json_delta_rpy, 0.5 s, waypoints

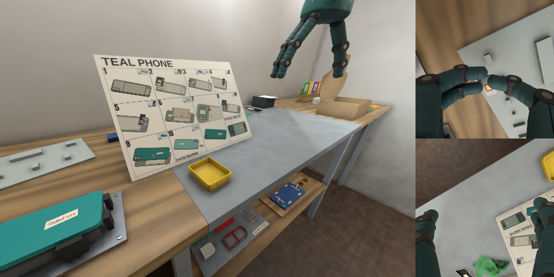R 510 -282 232, 0 0 -100, 0 100 0, 126, tips 0 -75 146, 12 74 147, -12 74 147. L 390 552 74, 1 0 -100, 97 24 1, 2, tips 0 12 129, 12 -5 130, -12 -10 131. Base. Camera 198 -12 227, 90 -12 -43, -13 -99 0

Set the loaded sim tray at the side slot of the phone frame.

{"right": {"position": {"x": 0.1, "y": 0.0, "z": -0.2}}, "left": {"position": {"x": -4.5, "y": -110.4, "z": 10.0}, "rotation": {"roll": 0.0, "pitch": 0.2, "yaw": -5.7}, "grip": 0.00, "thumb": {"thumb_x": 0.0, "thumb_y": -2.2, "thumb_z": -1.9}, "index": {"index_x": 0.0, "index_y": -0.1, "index_z": -0.3}, "middle": {"middle_x": 0.0, "middle_y": 3.6, "middle_z": -1.6}}, "base": {"forward": 0.3, "left": 0.4, "turn_left": 0.0}}
